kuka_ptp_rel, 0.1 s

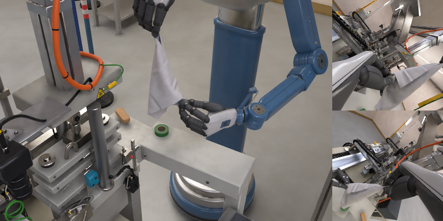R joints 100 13 -85 97 60 -91 65, 747 106 508, 8 -19 -98, 97 24 3, 0, tips 22 68 174, 31 82 180, 6 66 176, -18 70 173, -39 73 155. L joints 5 31 -11 89 134 -37 -5, 737 224 234, 14 -98 16, -99 -14 1, 0, tips 21 -60 177, 29 -76 180, 5 -71 178, -18 -70 173, -39 -73 155. Torso joints 879. Camera 1650 828 1087, -62 -47 -63, -60 80 -1

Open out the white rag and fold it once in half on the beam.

R: PTP_REL {A1 0.00, A2 -0.82, A3 -0.15, A4 -0.78, A5 -0.19, A6 -1.69, A7 2.32}
L: PTP_REL {A1 0.25, A2 0.56, A3 -0.26, A4 -0.02, A5 -0.33, A6 -0.08, A7 0.30}
